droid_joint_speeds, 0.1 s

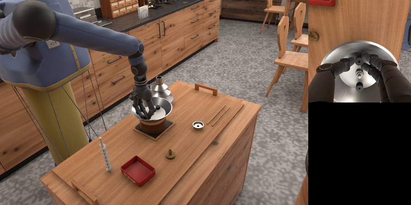R joints 109 18 -123 110 -59 8 11, 692 -21 134, 1 0 -100, -98 22 -1, 16, tips 0 -24 176, 15 14 178, -15 15 178. Torso joints 717. Base. Camera 1296 -820 863, -47 69 -55, 85 52 -8

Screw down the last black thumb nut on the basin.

[-0.15, 0.09, 0.24, -0.03, -0.24, -0.06, 1.74, 1.00, 0.000, 0.030, -0.010, 0.000, -0.018, -0.001, 0.000, -0.022, -0.003, 0.000, 0.000, 0.000, 0.00]
